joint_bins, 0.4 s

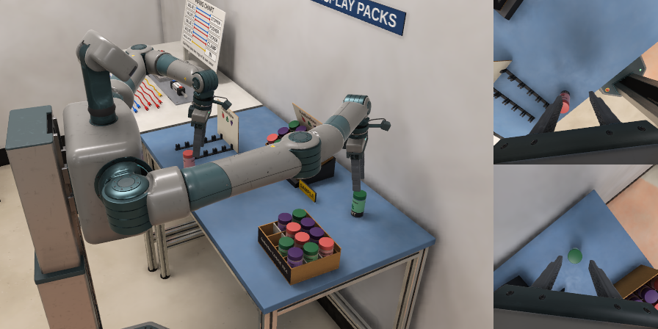R joints 93 -2 -93 40 -94 88 -99, 803 -15 134, 11 -9 -99, -63 -78 0, 66. L joints 94 72 -90 139 -82 97 -139, 370 356 136, -13 5 -99, -44 -90 1, 66. Torso joints 680. Base. Camera 24 -1156 1025, 28 80 -53, 94 -33 0

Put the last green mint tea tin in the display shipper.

128 128 128 126 128 128 127 132 129 158 127 125 125 132 100 132 128 128 128 128
